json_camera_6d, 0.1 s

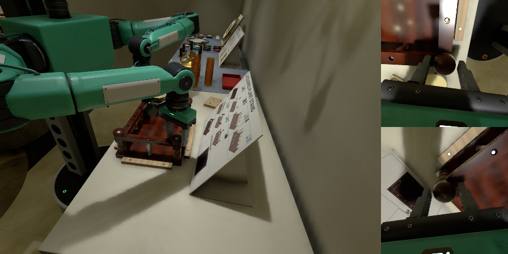R -45 38 636, -5 81 58, -80 -38 46, 50. L -208 -147 875, -5 81 58, -97 -18 16, 50. Base. Camera 514, 5 -81 -58
{"right": {"position": [-0.045, 0.038, 0.636], "rotation": [-0.595, 0.442, -0.671, -0.802, -0.379, 0.462], "gripper": 0.050}, "left": {"position": [-0.208, -0.147, 0.875], "rotation": [-0.239, 0.554, -0.797, -0.970, -0.181, 0.164], "gripper": 0.050}, "base": [0.000, 0.000, 0.000]}

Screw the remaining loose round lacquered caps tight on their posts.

{"right": {"position": [-0.045, 0.038, 0.636], "rotation": [-0.149, 0.570, -0.808, -0.988, -0.127, 0.093], "gripper": 0.050}, "left": {"position": [-0.207, -0.147, 0.875], "rotation": [0.244, 0.575, -0.781, -0.968, 0.101, -0.229], "gripper": 0.050}, "base": [0.000, 0.000, 0.000]}
